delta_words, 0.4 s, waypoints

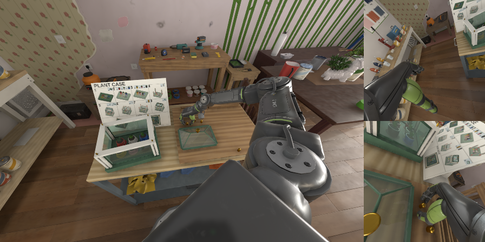R 36 600 528, 1 100 -1, -97 1 24, 30, tips 15 25 124, 23 69 125, 6 69 125, -10 40 66, -22 39 60. L -493 281 -144, 0 100 0, 63 0 -78, 96, tips 15 12 123, 21 -106 124, 4 -106 125, -13 -107 122, -28 -104 102. Base. Head -39 48. Camera 625, 0 74 67, 100 0 0

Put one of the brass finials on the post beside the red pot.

R down 1 away 1 tipaway 0 close 18t500512500i500488500m500488500r500500499l500500499 L right 0
